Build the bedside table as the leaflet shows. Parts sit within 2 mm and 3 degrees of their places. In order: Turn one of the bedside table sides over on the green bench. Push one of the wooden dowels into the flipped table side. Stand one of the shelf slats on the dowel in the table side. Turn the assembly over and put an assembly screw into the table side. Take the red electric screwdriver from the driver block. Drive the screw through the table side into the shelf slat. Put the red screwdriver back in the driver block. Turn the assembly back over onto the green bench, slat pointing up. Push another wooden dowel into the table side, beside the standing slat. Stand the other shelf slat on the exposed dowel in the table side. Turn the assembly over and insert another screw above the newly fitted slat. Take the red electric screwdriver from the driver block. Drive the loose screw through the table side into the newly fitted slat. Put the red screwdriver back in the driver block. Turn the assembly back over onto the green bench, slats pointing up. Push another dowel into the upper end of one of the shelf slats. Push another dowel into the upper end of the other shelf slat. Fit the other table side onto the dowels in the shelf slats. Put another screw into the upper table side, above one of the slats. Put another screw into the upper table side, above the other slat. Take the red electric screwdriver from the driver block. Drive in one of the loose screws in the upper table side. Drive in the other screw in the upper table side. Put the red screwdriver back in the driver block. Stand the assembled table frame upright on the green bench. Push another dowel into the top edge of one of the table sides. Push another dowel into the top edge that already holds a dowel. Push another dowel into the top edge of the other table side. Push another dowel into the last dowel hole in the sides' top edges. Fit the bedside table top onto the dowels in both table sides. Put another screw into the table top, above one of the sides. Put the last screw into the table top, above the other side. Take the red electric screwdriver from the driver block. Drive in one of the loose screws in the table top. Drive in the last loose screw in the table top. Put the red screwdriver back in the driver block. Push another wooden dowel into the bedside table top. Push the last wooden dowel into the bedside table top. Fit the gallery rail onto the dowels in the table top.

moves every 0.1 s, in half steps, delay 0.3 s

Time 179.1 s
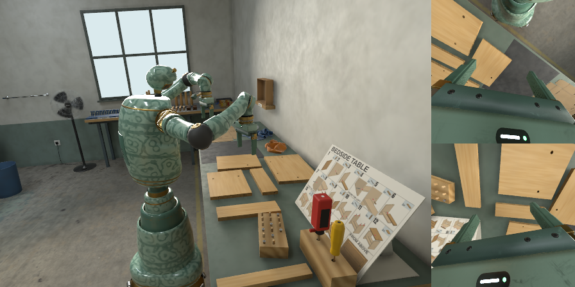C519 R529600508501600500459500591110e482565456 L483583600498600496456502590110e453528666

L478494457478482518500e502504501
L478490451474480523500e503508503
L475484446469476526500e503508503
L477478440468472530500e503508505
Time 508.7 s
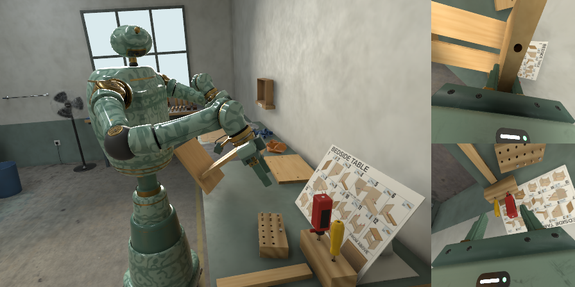C519 R533583405550586492517499598070e434550402 L516567512558578477573438471018e494555589

L501496503501466511500
L499498502500466513500e510442480
L497494501499470510500e507438483
L495492503498482506500e504456493
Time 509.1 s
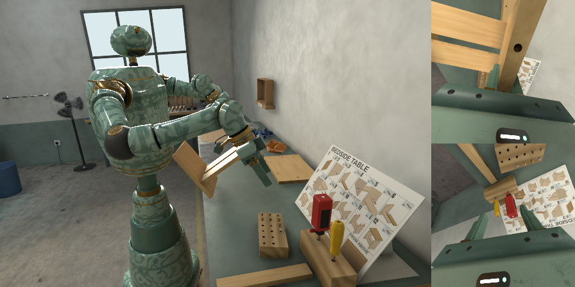C519 R533583405550586492517499598070e434550402 L518568513559581496581441495018e498542583

Le502480501
Le501492503
L494490500501502511500e501492503
Le501494503
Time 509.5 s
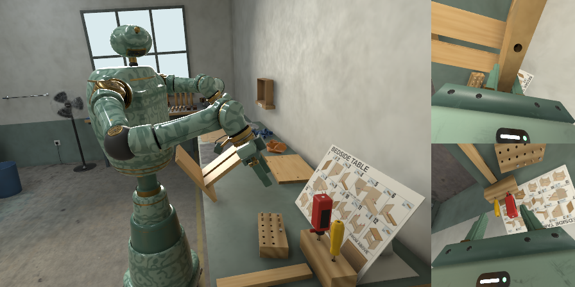C519 R533583405550586492517499598070e434549402 L519569513557582507581442512018e499534580

Le501492503
hold
L493490502500500508500
L493490502499500510500
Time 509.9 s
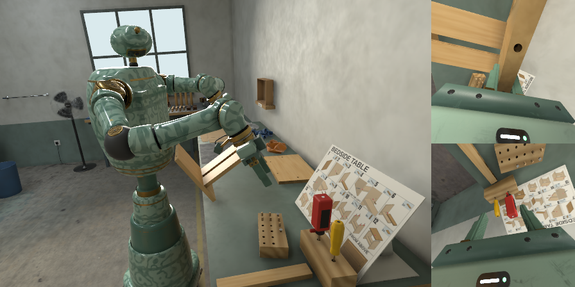C519 R533583405550586492517499599070e434550402 L519569514555583507582444510018e499534580

hold
hold
L496494501500484508500
L495496503499468510500
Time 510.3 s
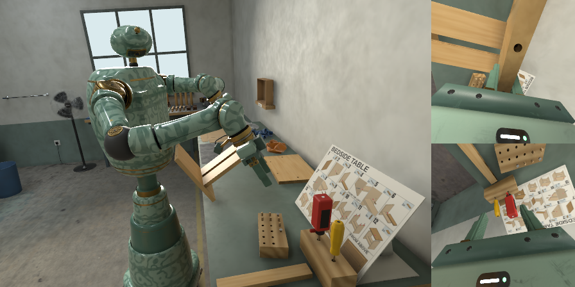C519 R533583405550586492517499599070e434550402 L519569514555584507583445510018e499533580

L496494499497462510500
L497494497497466510500
L496496501496468511500
L495496503495468509500
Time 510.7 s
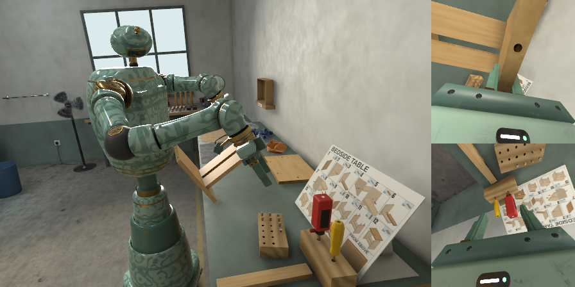C519 R533583405550586492517499598070e434550402 L519570514552584516580446524018e499527575

L496496501496466507500
L497494497496464507500e493490475
L495494496496466507500
L495496496494466506500
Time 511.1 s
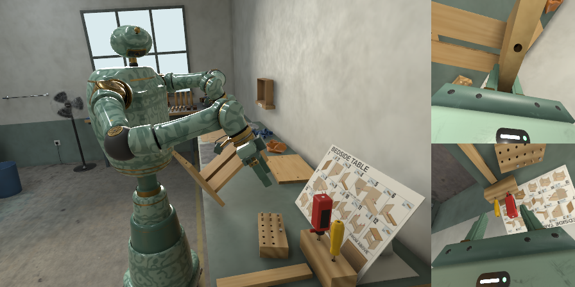C519 R533583405550586492517500598070e434550402 L520572514543585529572448546018e497521569

L496496499491466508500
L497494497492466506500
L495498496492466504500
L498502499492468504500
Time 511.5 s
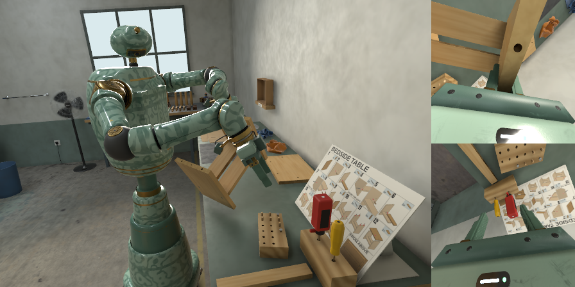C519 R533583405550586492517499598070e434550402 L520573514532586541556448565018e495518563

L503518511487480507500
L508536528480492510500
L517538547477498514500
L521532559474500515500
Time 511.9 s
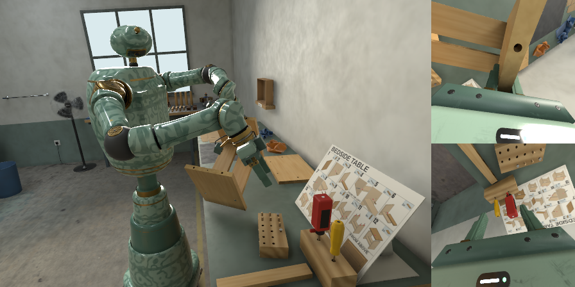C519 R533583405550586492517499598070e434550402 L521575515521586546537449578018e494518560

L519534560474498515500
L518534556476498518500e508556588
L516534549476498516500e501558578
L515534547477498514500e496548568
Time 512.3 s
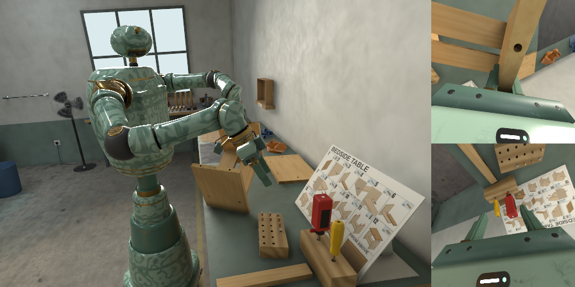C519 R533583405550586492517499599070e434550402 L525585525515594532540465585018e499528579

L512534542479496514500e492540560
L511532537479498514500e490536553
L508526530481498513500e489530541
L505522525486498512500e490522532
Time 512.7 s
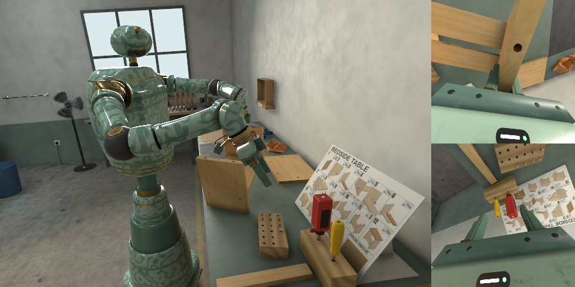C519 R533583405550586492517499598070e434550402 L530595536508598517542482589018e498540595

L504520520486496510500e489520528
L502518520486498510500e490518524
L502512515489498509500e492512518
L501514511492496504532e496506513
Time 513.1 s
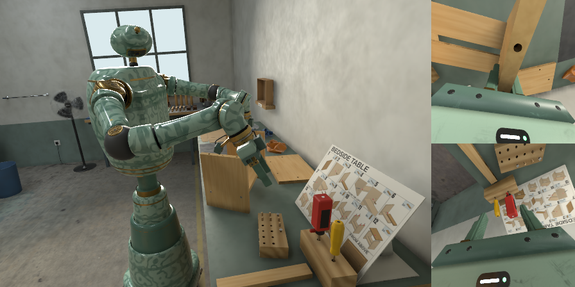C519 R533583405550586492517499599070e434550402 L533603542503600506542494590018e496547603

L498508506e498504508
L497502503
hold
hold
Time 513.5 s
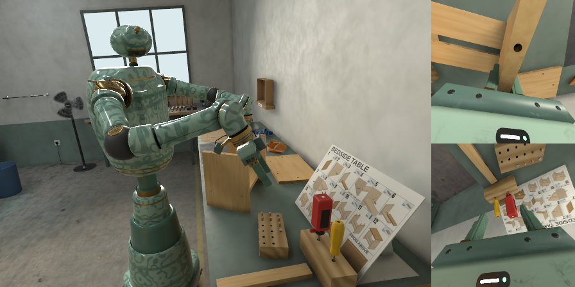C519 R533583405550586492517499599070e434550402 L534607545501600500542500591030e494549605

hold
hold
hold
hold
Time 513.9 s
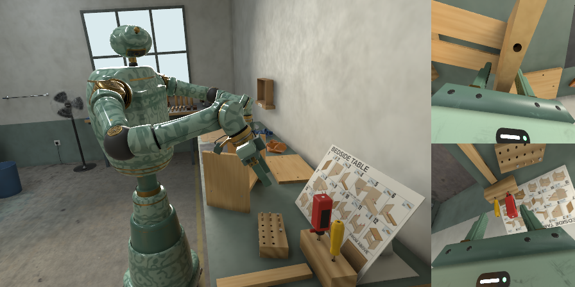C519 R532583405550586492517499599070e434550402 L534608545500600500541501591050e494549606

R500508506493486502500 L500474500
R500518513484470503500 L500448500
R500526519477458505500 L499426502
R503530524473448506460 L499410502
R505532525471444506460 L499398502
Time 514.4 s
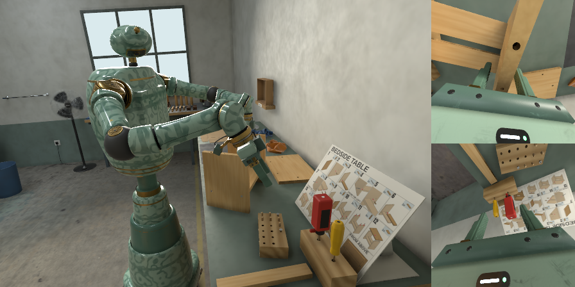C519 R533585406549587492506505600070e435550403 L534602545500600500541501591050e495546606

R503534524471444506470 L500396500
R502536526471444506500 L500406500
R502534526471444506500 L500426500
R502532526471444506500 L499460502
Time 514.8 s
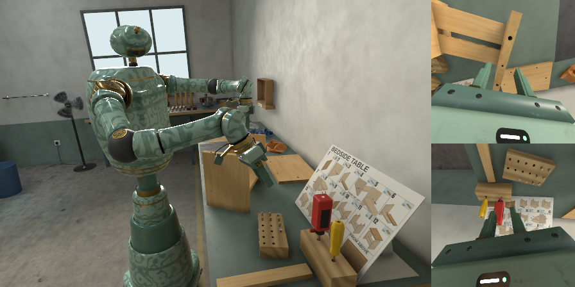C519 R533591410548587493472523593030e436552404 L534584545500600499541501591050e497537607

R503534524471444506500 L499488502
R503534524473444506500 L500498500
R500534525473444506500
R500532525471444506500
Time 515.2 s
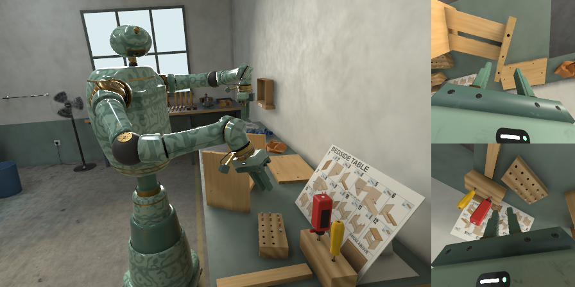C519 R534600417547588494432540561019e438556407 L534572546500600500541501591050e497527607

R500532525472444504500
R501532523474444504500
R500534525473444506500
R500534525471442506500
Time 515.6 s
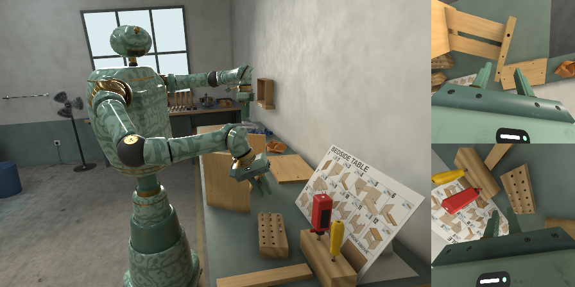C519 R535608422545589494413546518019e439558409 L534572545499600500541501591050e498527607

R501532523472442504500
R500532525474444504500
R499532525474444504500
R500532525474444504500
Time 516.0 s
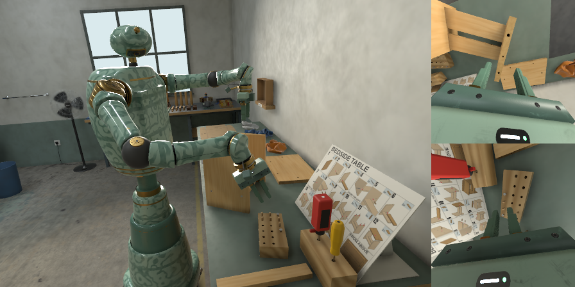C519 R535615427544590495412542476019e441560411 L534572545499600500541501591050e498527607

R500534525474442504500
R499532525474442504500
R499532525472444504500
R499530523472444504500
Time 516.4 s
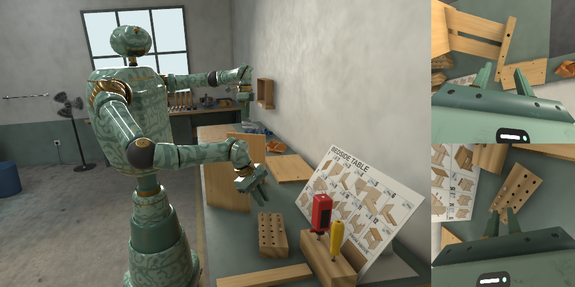C519 R536623433543590495434528430019e444563415 L534572545499600500541501591050e498527607

R499530523474444504500
R500526521478452504500
R498520514482464503500
R500508508491480501500
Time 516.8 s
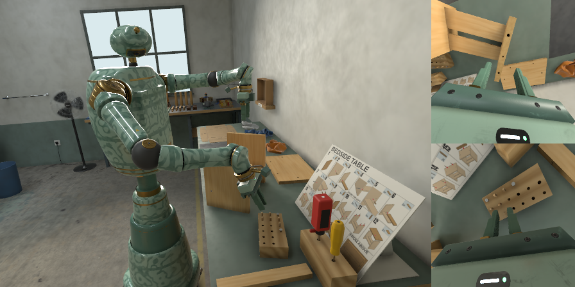C519 R536630438542590494469508405019e446565418 L534572545500600500541501591050e498527607

hold
hold
hold
hold
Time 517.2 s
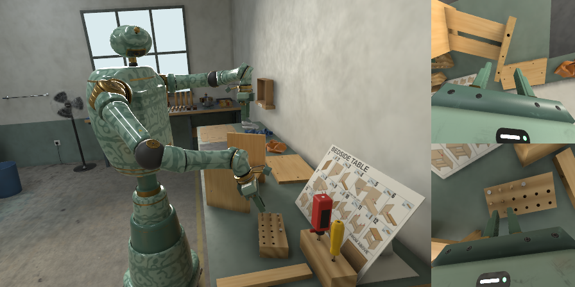C519 R536633440542591494486500401019e447565419 L534572545500600500541501591050e498527607

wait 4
R503524499
R505546497501500498500
R503546499
R500534500
R500518500
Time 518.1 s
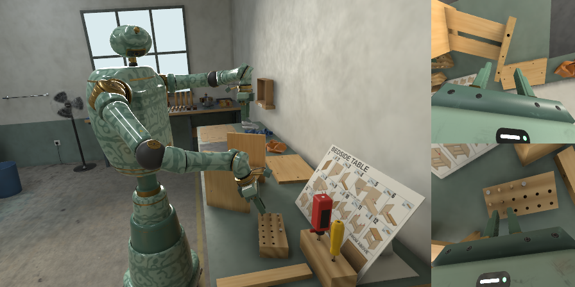C519 R536638440542590494486500401019e447567421 L534572545500600500541501591050e498527607

hold
hold
R498498499498500499481
hold
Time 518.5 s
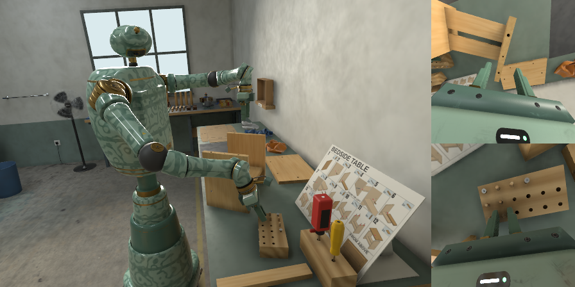C519 R537643440543590495486501401019e448569423 L534572545500600500541501591050e498527607

R497500501500500500500
hold
hold
R500500500
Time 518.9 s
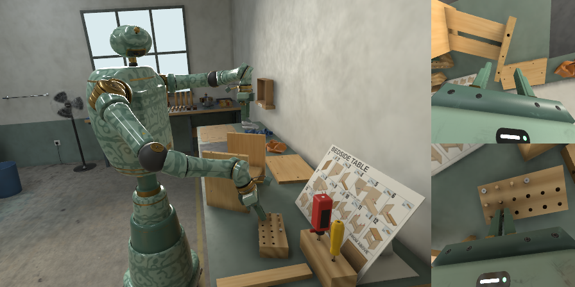C519 R536643440543590494486500401006e448569423 L534572545500600500541501591050e498527607

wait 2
R500486500 L495500528499494502500
R500468500 L491500556499488502500
R501438504500498500500 L489500582499482502500
R500412508503494499500 L485500600499476502500e469504580
R504400522511480497500 L482500605501474503500
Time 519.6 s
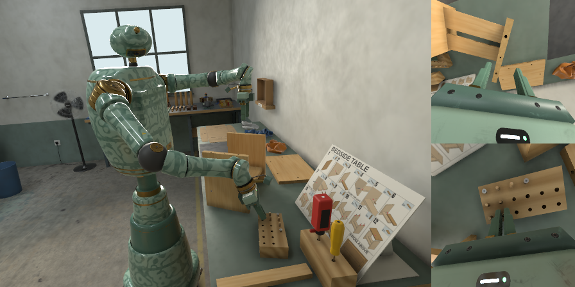C519 R537641439543590494486500401006e448569423 L533572549499600499538501593050e497527609

R508396540516466495500 L482500605501474503500
R511398558518462495500 L482498605502474501500
R511402571516462497500 L479498607502472501500
R512410581511462497500 L480498605502472501500
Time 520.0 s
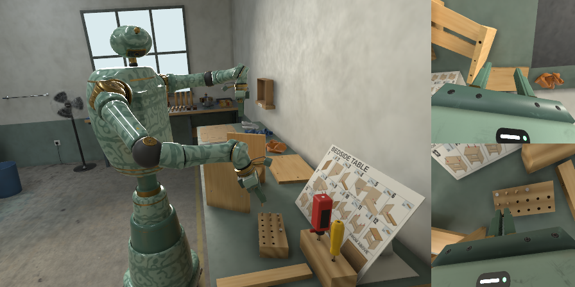C519 R538620444545589506500507400006e446560415 L530572573498600499519502598050e488527630

R513418586507464498500 L480498603503472499500
R512422588507468498500 L481498586503478499500
R512424590504470499500 L484498566503482499500
R509426591502470501500e549464538 L491498535
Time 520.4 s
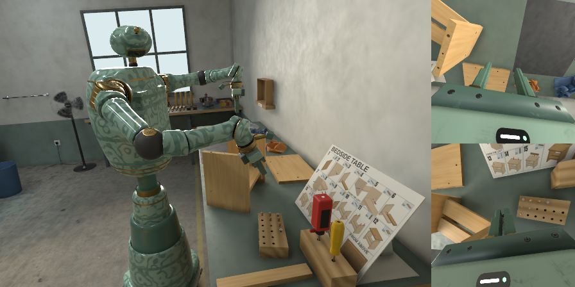C519 R540600461543587526528515405006e451554416 L525572596499600499498501600050e475526646

R510428589502470501500e550460543
R508428588500472500500 L500500500
R506428588499474502500 L500500500
R504428589497476501500
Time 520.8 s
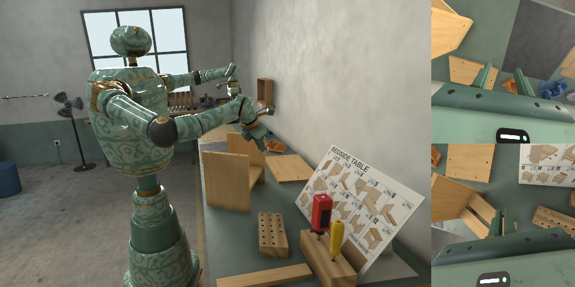C519 R542584481536586537548517414006e461547424 L523572605500600500490500599050e469526651

R504426589496478501500
R504428587494480498500
R502428587492482498500
R500428586490486497500
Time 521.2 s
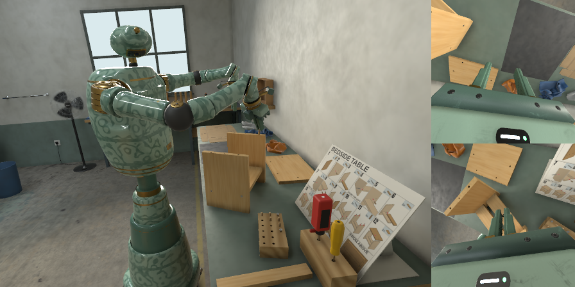C519 R544568500527587541563515424006e471538437 L523572605500600500490500599050e469526651

R500428586491488495500
R500428588490488493500
R498430585490490493500
R499440571490492493500
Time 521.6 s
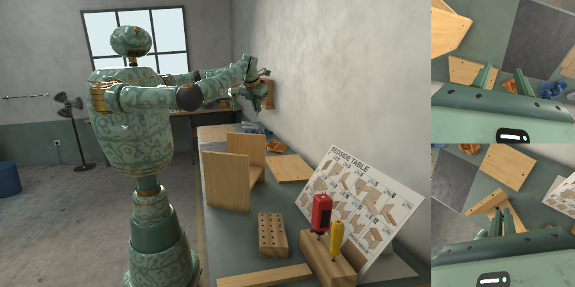C519 R544555517524589538571510431006e477529450 L523572605500600500490500599050e469526651

R498454554492494491500
R497474529
hold
R501498498
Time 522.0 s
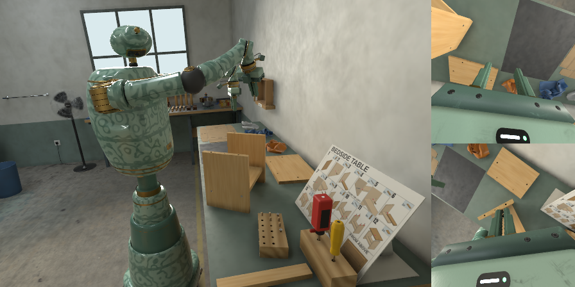C519 R544540535526591533577501436006e478515473 L523572605500600500490500599050e469526651

hold
hold
hold
hold
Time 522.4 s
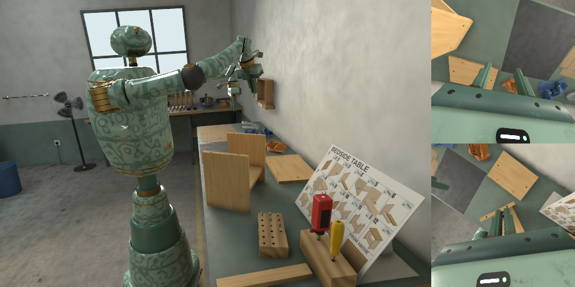C519 R544539536527591533577500436006e478514474 L523572605499600500490500599050e469526651

R499502497 L498502499
R501512498e503516503 L500512500e503516499
R500526500e505538506 L500524500e504528501
R500538500e509556505 L500538500e503538503
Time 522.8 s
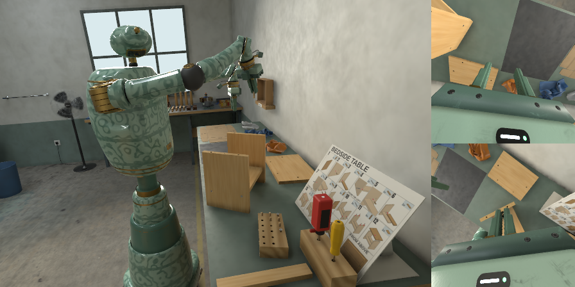C519 R544539536527590533577500436006e478515473 L523572605500600500490500599050e469526651

R500548500e510564501 L500546500e503548503
R500552500500500500500e510564501 L501550498e503548503
R500548500e508556500 L498546499e503544503
R498538499e509544499 L498538499499498502500e504536501
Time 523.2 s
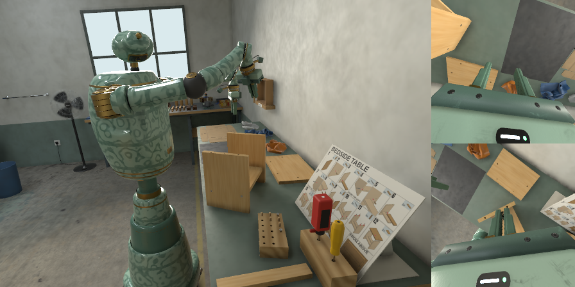C519 R544547536527591533577500436006e480526474 L523580605499600500490500599050e469534651

R498530499e507536498 L498530499e503532503
R498526499e509532499 L500526500500500500500e503530503
R500532500e509540499 L500532500e503536503
R500536500499500502500e509546499 L498536499e503538503
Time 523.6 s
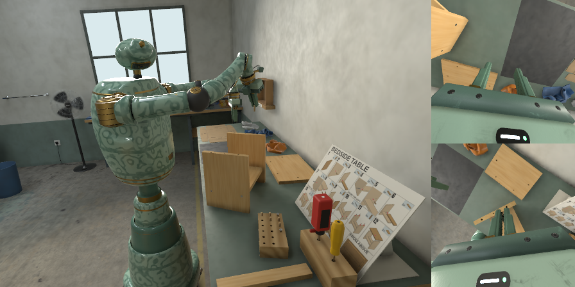C519 R544557536527591533577500436006e481536473 L523589605499600500489500599050e470543651

R500542500e511550497 L500540500e503542503
R498544499e513554493 L500544500e503546503
R498544499e513554493 L498544499e503548503
R498542499e513552493 L498542499e503546503
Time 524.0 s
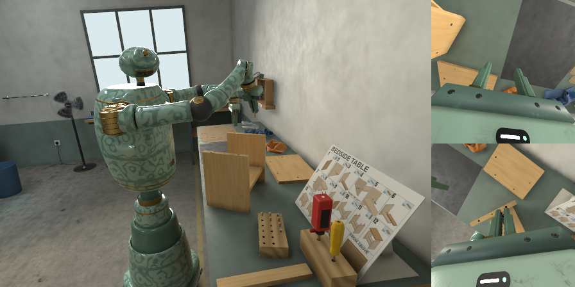C519 R545565536526591532577501436006e483546473 L524597605499600500489500599050e471551652

R498542499e513552493 L498544499e503548503
R497540501e513550492 L498542499e503546503
R498532499e513544493 L498532499e503544503
R498520499501500498500e512532495 L498520499e503536503
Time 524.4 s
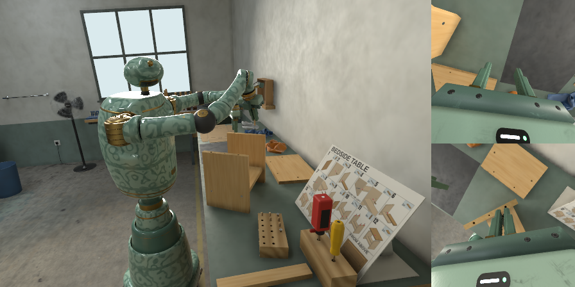C519 R544573536526591532577501436006e485555472 L523606605499600500489500599050e471559653

R496506501e506516495 L497508501e501518503
hold
hold
L498502499500500500500
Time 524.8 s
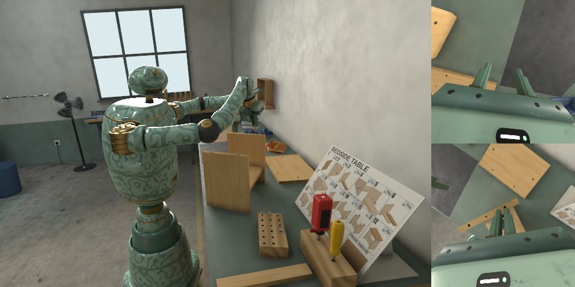C519 R544579536527591533577500436006e488565470 L523612605499600500489500599050e472569653

hold
hold
hold
hold
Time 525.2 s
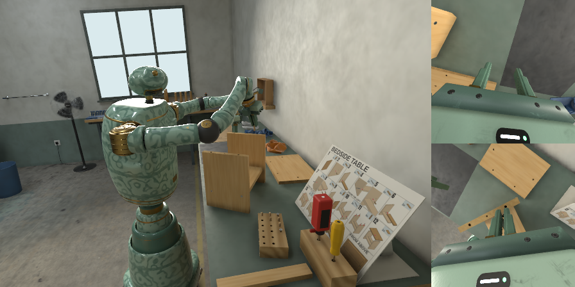C519 R544579536527591533577500436006e488565470 L523612605499600500489500599050e472568654

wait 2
R506504506
R515510511498500499500
R517516514
R513518511
R507518504500500500500
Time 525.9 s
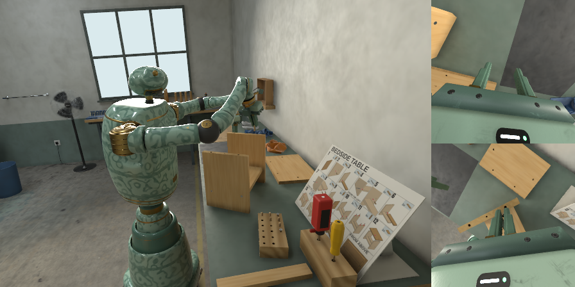C519 R545580537527591533577500436006e488565472 L523612605499600500489500599050e472568654

R502516501
R500514500
R500512500
R498510499
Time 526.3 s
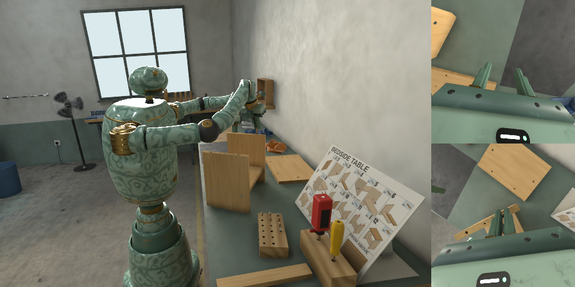C519 R548584539527591532577500436006e488566474 L523612605499600500489500599050e472568654

R498508499
R500506500
hold
hold
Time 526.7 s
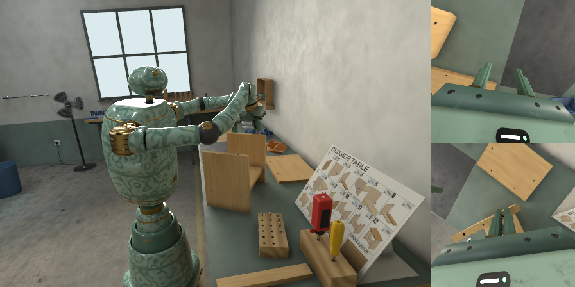C519 R548586539527591532577499436006e488568474 L523612605499600500489500599050e472568654

hold
R500500500500500500510
R500500500500500500509
hold
R498498499
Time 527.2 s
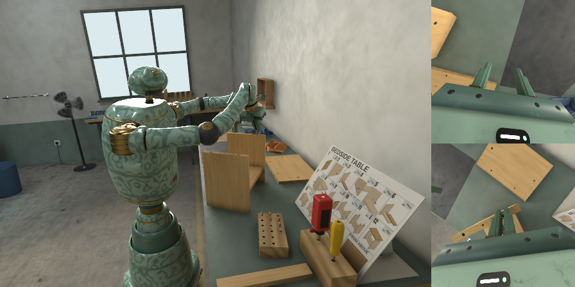C519 R548587539527591532577500436012e488568474 L523612605499600500489500599050e472568654

R498494499
R500480500
R499470502
R499478502
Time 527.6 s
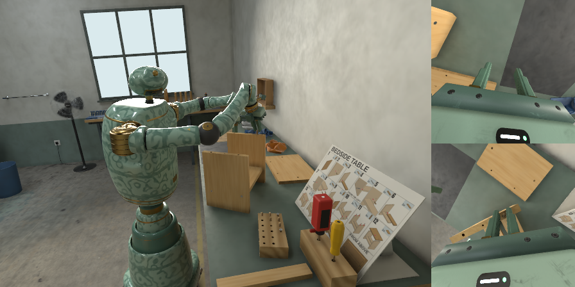C519 R548586539527591532577500436015e488568474 L523612605499600500489500599050e472568654

R497490501
hold
R500500500500500500485
R500500500
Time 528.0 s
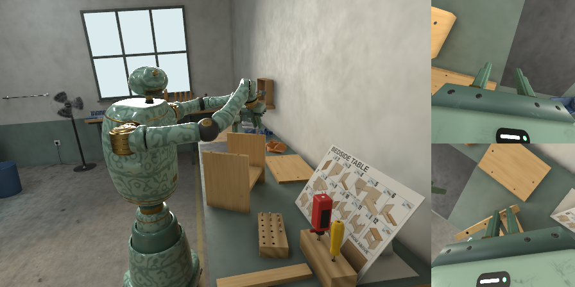C519 R548582539527591532577500436015e488565475 L523612605499600500489500599050e472568654

hold
hold
hold
R498506499
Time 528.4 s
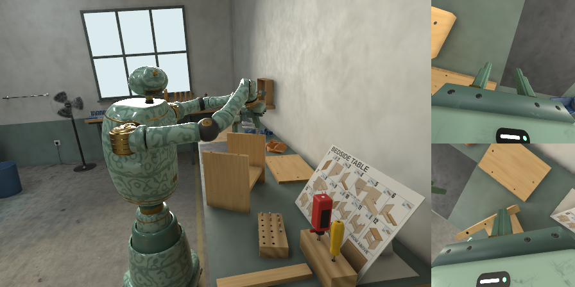C519 R548582539527591532577500436000e488565475 L523612605499600500489500599050e472568654

R498514499
R500520500
R499522502
R499526502
R499532502
R499530502
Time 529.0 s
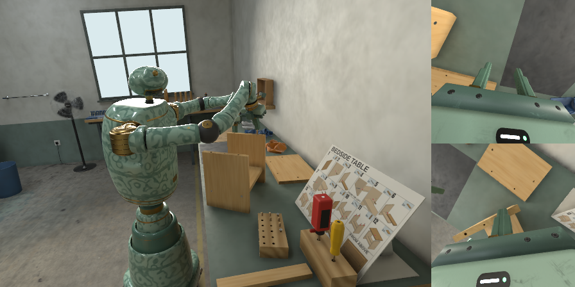C519 R548585539527591532577500436000e488567475 L523612605499600500489500599050e472568654

R501528503
hold
hold
hold
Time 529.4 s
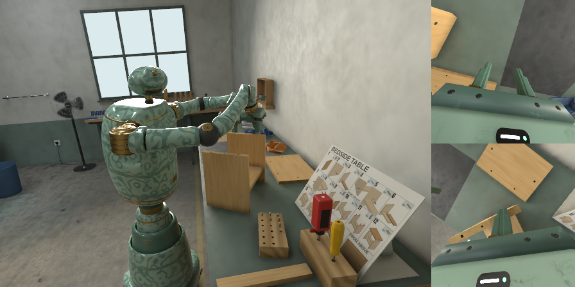C519 R548588539528590532577499436000e488569474 L523612605499600500489500599050e472568653

R500512500
R499492496
R499468483501502504500
R499448464503504503519
